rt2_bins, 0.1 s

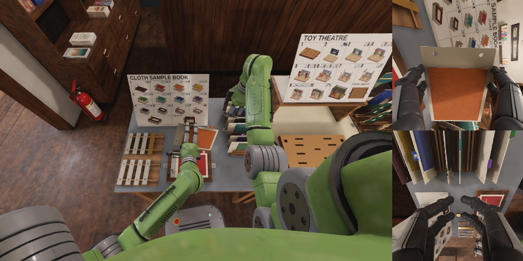R 520 -244 1034, 6 18 -98, -99 16 -3, 11, tips 18 -14 147, 18 14 147, -18 14 146, -18 -14 147. L 456 -37 966, 91 -10 -41, 36 -31 88, 124, tips 18 70 148, 18 -70 148, -18 -70 147, -18 70 147. Base. Head -10 60. Camera 98 -12 1646, 49 -9 -87, -17 -98 0

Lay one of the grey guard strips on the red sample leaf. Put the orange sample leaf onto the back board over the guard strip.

0 138 114 122 120 128 128 232 128 128 128 128 128 128 128 128 128 128 128 128 122 131 124 129 150 131 34 128 128 128 128 128 128 128 128 128 128 128 128 128 128 128 128 128
